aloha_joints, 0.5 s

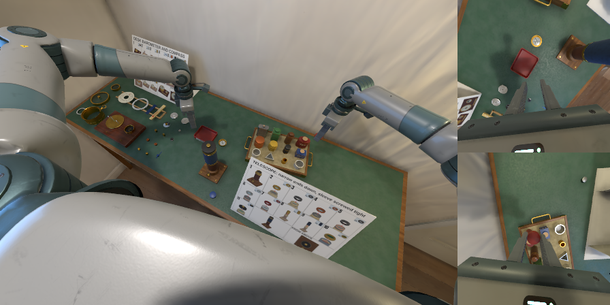R joints 69 31 -84 78 -106 82 -22, 685 -213 170, -1 1 -100, -93 37 1, 34. L joints 83 56 -110 104 79 -67 -9, 557 359 178, 0 0 -100, -87 -50 0, 35. Torso joints 884. Base. Camera 120 23 812, 46 17 -87, 34 -94 0
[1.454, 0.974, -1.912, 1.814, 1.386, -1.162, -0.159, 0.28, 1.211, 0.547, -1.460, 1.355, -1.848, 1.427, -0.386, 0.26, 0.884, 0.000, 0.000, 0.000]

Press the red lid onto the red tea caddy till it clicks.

[1.454, 0.975, -1.912, 1.815, 1.386, -1.162, -0.158, 0.28, 1.202, 0.432, -1.469, 1.209, -1.869, 1.392, -0.410, 0.18, 0.884, 0.000, 0.000, 0.000]
